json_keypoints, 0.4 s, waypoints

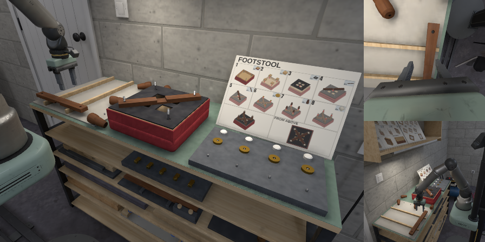R 419 242 124, 0 0 -100, -98 -18 0, 58. Base. Camera -92 -617 457, 76 42 -51, 49 -87 2
{"arm": {"points": [418.9, 242.0, 244.1, 457.3, 248.6, 124.1, 380.3, 234.9, 124.2]}, "base": [0.0, 0.0, 0.000]}

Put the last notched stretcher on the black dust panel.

{"arm": {"points": [395.3, 354.1, 232.6, 434.6, 354.1, 112.7, 356.4, 353.5, 112.6]}}
